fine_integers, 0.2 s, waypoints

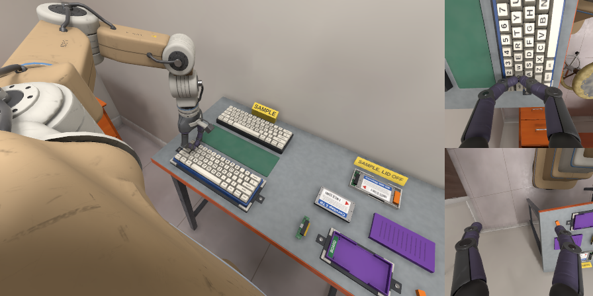R 326 -425 220, 0 0 -100, 0 100 0, 126, tips 0 -74 146, 0 74 147. L 294 450 55, 0 0 -100, -98 -22 0, 1, tips 0 9 146, 0 -9 146. Base. Head 48 50. Camera 69 58 569, 43 48 -77, 74 -67 0
32634,-42540,22028,-13,-31398,-3,12610,0,-7438,14612,0,7363,14674,29385,44965,5545,-24498,19592,-6,91,0,872,14565,0,-879,14650,0,0,0,8369,8742

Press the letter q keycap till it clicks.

32695,-42574,22001,-14,-31407,-8,12610,0,-7436,14613,0,7360,14675,29385,44965,5345,-24509,19705,-19,43,0,715,14582,0,-517,14681,-9,12,0,8350,8732
